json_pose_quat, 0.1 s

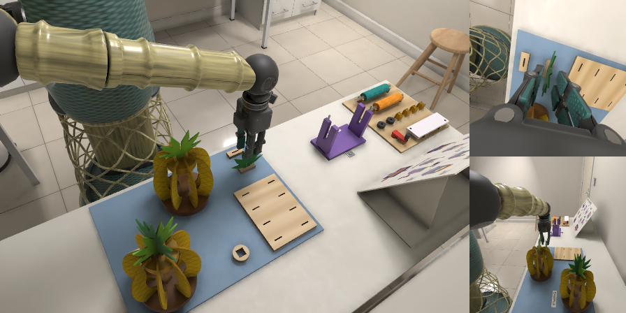R 522 335 106, 0 0 -100, 98 18 0, 26. Camera 1047 52 760, -59 27 -76, 36 93 5
{"arm": {"position": [0.522, 0.335, 0.106], "rotation": [0.002, 0.642, 0.766, -0.001], "gripper": 0.026}}

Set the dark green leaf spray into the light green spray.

{"arm": {"position": [0.522, 0.335, 0.101]}}
